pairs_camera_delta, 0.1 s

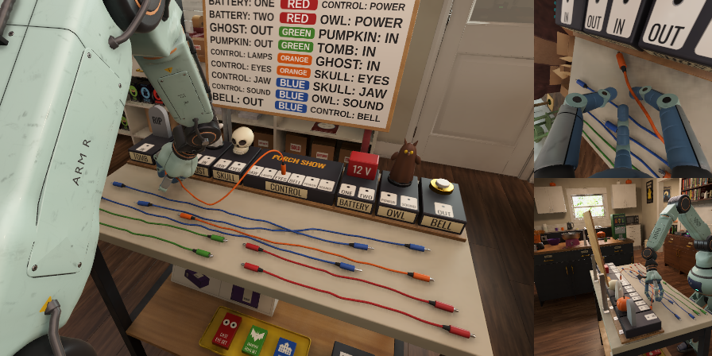R -264 3 807, -51 45 73, 64 77 -3, 22, tips 0 -19 146, 16 10 147, -17 10 146. Base. Camera 491, 0 -83 -56

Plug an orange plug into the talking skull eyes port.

position x=+0 y=-7 z=-5 grip=-1 thumb thumb_x=+0 thumb_y=+0 thumb_z=+0 index index_x=+0 index_y=+0 index_z=+0 middle middle_x=+0 middle_y=+0 middle_z=+0 | base forward=+0 left=+0 turn_left=+0.0
